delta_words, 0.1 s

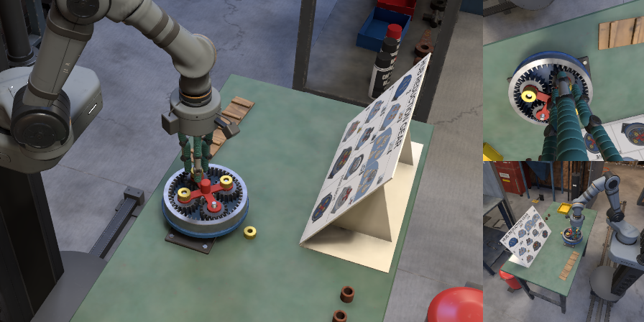R -61 1042 1048, 0 100 0, -13 0 99, 26. Base. Camera 1135, 2 70 72, 100 -3 0

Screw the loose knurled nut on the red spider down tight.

R up 1 ccw 2 open 15 B500500500
